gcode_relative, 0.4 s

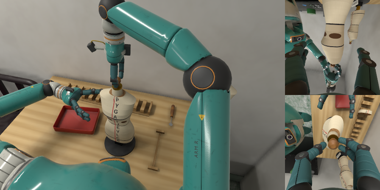R 383 98 403, 0 0 -100, 96 27 0, 30, tips 0 -24 146, 12 23 146, -12 23 147. L 380 195 245, -4 -100 0, 100 -4 1, 126, tips 0 75 145, 12 -74 147, -12 -74 147. Base. Camera -83 -126 834, 69 19 -70, 31 -95 5

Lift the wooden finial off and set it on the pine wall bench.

T1 G91 G1 X-0.4 Y1.7 Z0.5 A-0.4 B0.3 C-49.1 S30.2
